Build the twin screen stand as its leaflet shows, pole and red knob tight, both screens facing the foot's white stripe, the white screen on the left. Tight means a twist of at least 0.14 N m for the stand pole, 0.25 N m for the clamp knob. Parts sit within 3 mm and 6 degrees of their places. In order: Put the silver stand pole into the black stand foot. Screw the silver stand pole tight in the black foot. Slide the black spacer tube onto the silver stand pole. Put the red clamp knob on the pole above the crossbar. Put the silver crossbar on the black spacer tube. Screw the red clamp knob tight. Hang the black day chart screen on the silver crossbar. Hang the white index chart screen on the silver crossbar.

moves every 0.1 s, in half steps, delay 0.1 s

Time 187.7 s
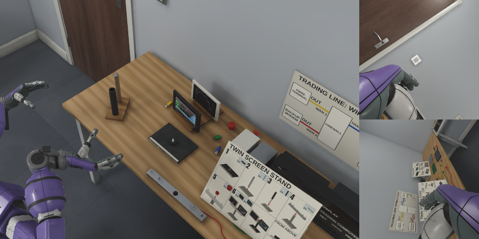C550 R445768447567485573572535440096t515488623i521606624m504606625r487607622e412791362 L357811541597490476478517404096t515512623i521394624m504394625r487393622e270885510

hold
R499502502
R502508507501496504500
R504520518500490511500
R506534532501484522500
R504546542503478529500
R502560554504472537500e528532516
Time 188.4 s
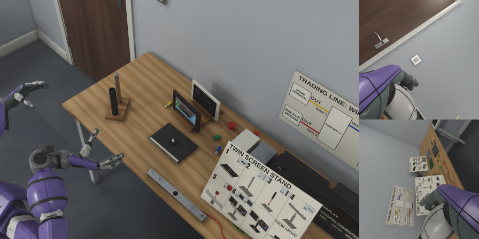C550 R446773452562491578573543446096t515488623i521606624m504606625r487607622e414793364 L357811541597490476478517404096t515512623i521394624m504394625r487393622e270885510

R495570562507466545500e534544518
R486576567510460555500e533550520
R475578570516456563500e532560518
R466576571523454572500e530570517
R459568566529456578500e528582516
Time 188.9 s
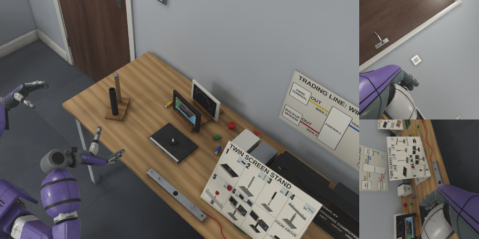C550 R442792469534504594557578476096t515488623i521606624m504606625r487607622e423806368 L356811541597490476478517404096t515512623i521394624m504394625r487393622e270885510

R454552558537458588500
R458532545545460595500
R473508527553468600500e501604503
R499490508560476606500e490606499
R535476485564488612500e476606489
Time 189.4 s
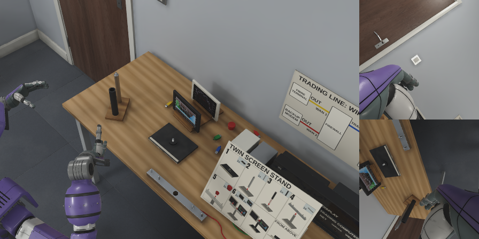C550 R432800481507479597482596522096t515488623i521606624m504606625r487607622e425830370 L357811541597490476478517404096t515512623i521394624m504394625r487393622e270885510

R566484464564498612500e462604480
R566530458546502597500e451590470
R536586466524498570500e444570461
R502618475507496551500e440550455
R485624476500496542500e437534450
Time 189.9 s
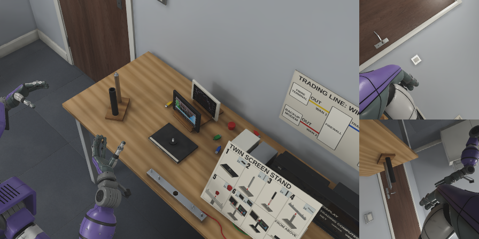C550 R444807473533457584423539550096t515488623i521606624m504606625r487607622e412851362 L357811541597490476478517404096t515512623i521394624m504394625r487393622e270885510

R484614467498500540500e436518447
R488606457499504544500e432510446
R512574443505516563500e428504446
R556530422517534595500e425500450
R589494405529546621500
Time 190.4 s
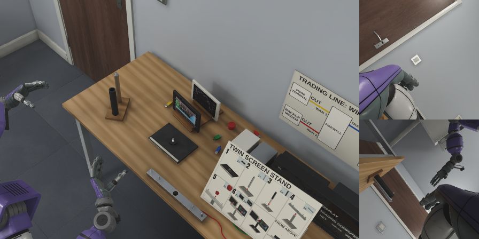C550 R444833461556476579418498557096t515488623i521606624m504606625r488607622e394854349 L357811541597490476478517404096t515512623i521394624m504394625r487393622e270885510

R595486396538546626500
R584496390543542622500
R566508392546538610500
R550514397546536602500
R533518408545532586500
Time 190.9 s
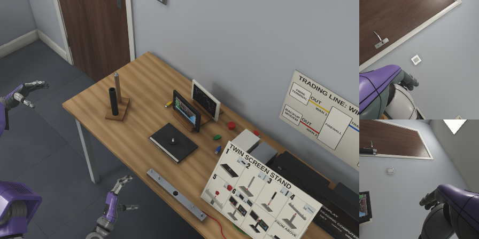C550 R465834433580529553490420559096t515488623i521606624m504606625r488607622e378851341 L357811541597490476478517404096t515512623i521394624m504394625r487393622e270885510

R525518418543530575500
R517516430539526563500
R509514446531522549500
R505510457524518539500
R503508467518514528500
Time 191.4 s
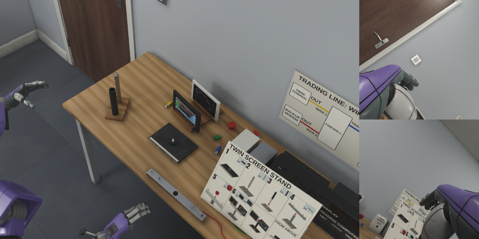C550 R469840415567554551549417525096t515488623i521606624m504606625r488607622e369849338 L357811541597490476478517404096t515512623i521394624m504394625r487393622e270885510

R503504480513508517500e491496497
R501502490e496498499
R501502496501502503500e498500499
hold
hold
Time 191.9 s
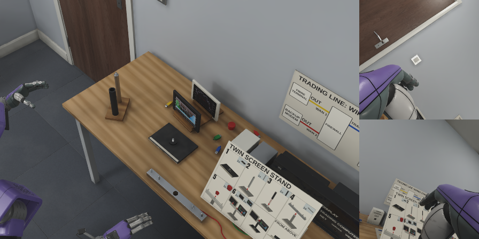C550 R469841411563558552560421515096t515488623i521606624m504606625r488607622e367849338 L357811541597490476478517404096t515512623i521394624m504394625r487393622e270885510

hold
R500496500 L500498500
R500488500e500494500 L500488500e500490500
R500476500e502488501 L498476499e500478500
R500466500501500498500e502480501 L499464497e499466497
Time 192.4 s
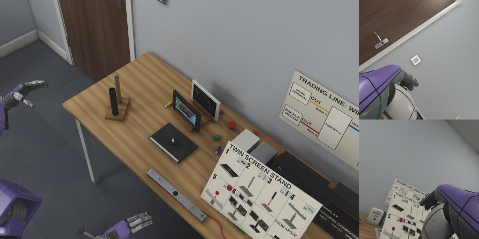C550 R469838411563557552559421515096t515488623i521606624m504606625r488607622e368848338 L356809541597490476478517404096t515512623i521394624m504394625r487393622e270883510

R500456500e503472499 L501456498e501458498
R500448500e504466499 L500446500e504450501
R500442500e507462498 L500442500e504448506
R500448500e507464498 L500448500e503452503
R500454500e504466499 L500454500e501456498
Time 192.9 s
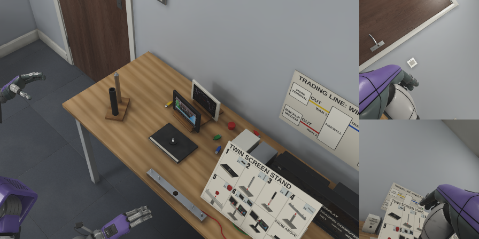C550 R469825411564557552559420515096t515488623i521606624m504606625r488607622e369839337 L356795541597490476478517404096t515512623i521394624m504394625r487393622e271870511

R500454500502500501500e504468499 L500454500501500498500e501456498
R499454502e504468499 L500454500e501456498
R500454500e504468499 L500454500e502456501
R500458500e504470501 L500458500e501458498
R500458500e504470501 L500456500e501456498
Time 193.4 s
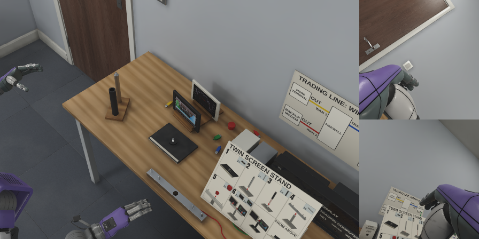C550 R469814411564557552559420514096t515488623i521606624m504606625r488607622e370831337 L356784541596490476478518404096t515512623i521394624m504394625r487393622e272859511

R500456500e504468501 L500456500e501454498
R500458500e504468501 L500458500e499456496
R500456500e504468501 L500456500e499454496
R500454500e504468501 L498454499e499454496
R500454500e503468503 L500454500e499454496
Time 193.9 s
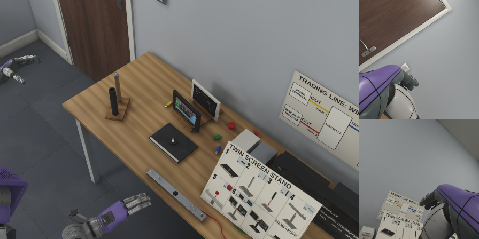C550 R469802411564557553559421514096t515488623i521606624m504606625r488607622e371823338 L356772541596489476478518404096t515512623i521394624m504394625r487393622e272848510

R500456500e503470503 L500456500e498452493
R500460500e502472505 L500460500e497454490
R500462500e502474505 L500464500e496454488
R500470500e500476506 L502472501e492458482
R500484500497500501500e499486508 L501486503499500502500e492470482
